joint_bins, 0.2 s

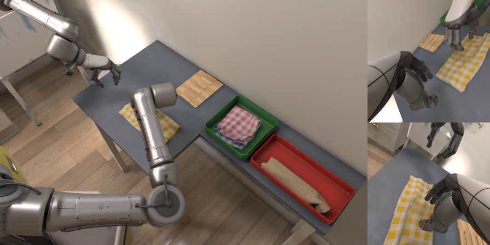R joints 54 48 -47 110 87 -67 -20, 603 -92 73, -1 4 -100, 13 99 3, 46, tips 14 20 134, 25 82 136, 7 82 135, -11 82 132. L joints 98 64 -96 117 -113 47 -115, 560 108 128, -2 -5 -100, -92 38 0, 41, tips 14 -23 134, 25 -79 135, 6 -81 135, -11 -81 131. Torso joints 627. Base. Camera 293 -709 968, 34 45 -83, 73 -68 -7

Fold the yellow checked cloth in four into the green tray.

132 120 125 117 138 122 105 117 128 128 128 128 128 128 128 128 128 128 128 128 130 134 125 130 134 121 118 98 128 126 128 128 129 128 128 129 128 128 129 128 128 128 128 128
